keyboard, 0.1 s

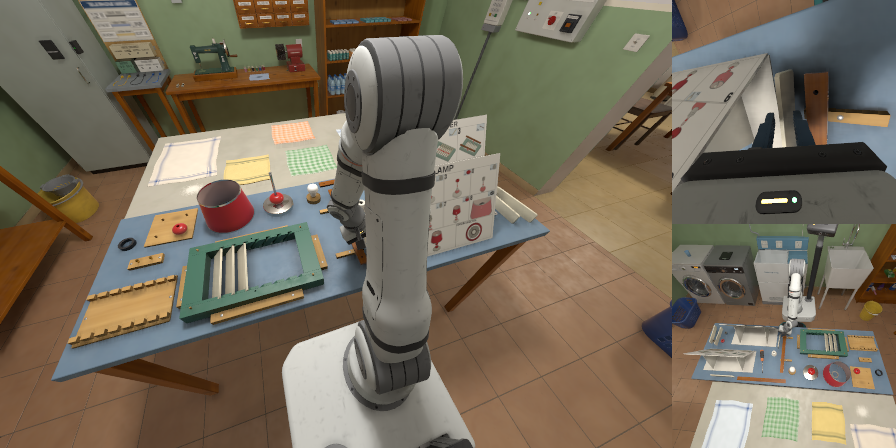R 114 611 455, 43 90 11, -87 44 -22, 26. Base. Camera 656, 0 75 66, 100 0 0

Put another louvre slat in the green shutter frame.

-
